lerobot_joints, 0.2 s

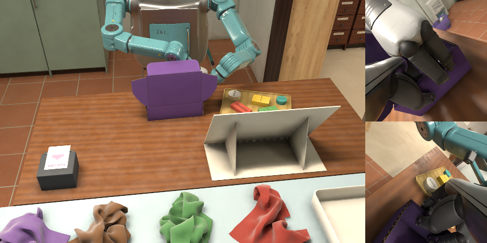R joints 94 6 -90 76 102 -54 -29, 484 113 907, 0 0 -100, -7 100 0, 5, tips 15 35 124, 21 54 125, 4 55 125. L joints 62 26 -39 81 81 -87 -52, 542 119 881, 0 -4 -100, -1 100 -4, 4, tips 16 -40 123, 21 -59 126, 4 -58 125. Torso joints 247. Base. Camera 1879 -29 1866, -77 4 -63, 5 100 0
{"right_j1.pos": 94.5, "right_j2.pos": 5.8, "right_j3.pos": -90.1, "right_j4.pos": 76.0, "right_j5.pos": 101.7, "right_j6.pos": -54.3, "right_j7.pos": -29.4, "right_grip.pos": 5, "right_thumb_x.pos": 15.2, "right_thumb_y.pos": 34.9, "right_thumb_z.pos": 124.3, "right_index_x.pos": 21.3, "right_index_y.pos": 53.9, "right_index_z.pos": 125.5, "right_middle_x.pos": 4.3, "right_middle_y.pos": 55.0, "right_middle_z.pos": 125.1, "left_j1.pos": 62.4, "left_j2.pos": 25.7, "left_j3.pos": -39.3, "left_j4.pos": 81.2, "left_j5.pos": 81.3, "left_j6.pos": -87.3, "left_j7.pos": -52.3, "left_grip.pos": 4, "left_thumb_x.pos": 16.3, "left_thumb_y.pos": -39.5, "left_thumb_z.pos": 123.3, "left_index_x.pos": 20.7, "left_index_y.pos": -59.1, "left_index_z.pos": 125.6, "left_middle_x.pos": 3.9, "left_middle_y.pos": -57.9, "left_middle_z.pos": 124.8, "t1.pos": 247.1, "forward.pos": 0.0, "left.pos": 0.0, "turn_left.pos": 0.0}

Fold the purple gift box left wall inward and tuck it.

{"right_j1.pos": 94.5, "right_j2.pos": 5.8, "right_j3.pos": -90.1, "right_j4.pos": 76.0, "right_j5.pos": 101.7, "right_j6.pos": -54.3, "right_j7.pos": -29.4, "right_grip.pos": 0, "right_thumb_x.pos": 16.7, "right_thumb_y.pos": 49.4, "right_thumb_z.pos": 119.4, "right_index_x.pos": 20.2, "right_index_y.pos": 45.0, "right_index_z.pos": 122.0, "right_middle_x.pos": 4.6, "right_middle_y.pos": 50.5, "right_middle_z.pos": 122.9, "left_j1.pos": 62.4, "left_j2.pos": 25.7, "left_j3.pos": -39.3, "left_j4.pos": 81.3, "left_j5.pos": 81.2, "left_j6.pos": -87.2, "left_j7.pos": -52.2, "left_grip.pos": 0, "left_thumb_x.pos": 17.0, "left_thumb_y.pos": -58.6, "left_thumb_z.pos": 114.8, "left_index_x.pos": 20.5, "left_index_y.pos": -48.2, "left_index_z.pos": 121.6, "left_middle_x.pos": 4.7, "left_middle_y.pos": -47.4, "left_middle_z.pos": 119.2, "t1.pos": 247.0, "forward.pos": 0.2, "left.pos": 0.4, "turn_left.pos": 0.0}
